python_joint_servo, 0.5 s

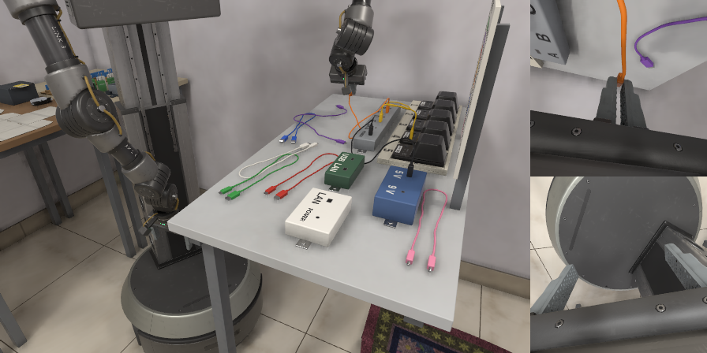R joints 21 -3 -123 38 -27 -16 8, 130 -71 506, -20 6 -98, -76 -64 11, 110. L joints 76 66 -135 110 -83 -31 -89, 182 620 893, -37 57 -73, -84 -54 0, 7. Torso joints 857. Base. Camera 1084 -253 1239, -76 43 -48, 51 86 -4
right.servo_j([0.370, -0.057, -2.153, 0.661, -0.476, -0.277, 0.144])
right.gripper.move(0.110)
left.servo_j([1.328, 1.153, -2.352, 1.928, -1.455, -0.544, -1.556])
left.gripper.move(0.007)
torso.move(0.857)
base.move(0.000, 0.000, 0.000)

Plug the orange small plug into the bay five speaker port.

right.servo_j([0.376, -0.051, -2.151, 0.678, -0.480, -0.285, 0.148])
left.servo_j([1.878, 1.461, -2.336, 2.153, -1.439, -0.304, -1.878])
left.gripper.move(0.000)
torso.move(0.855)
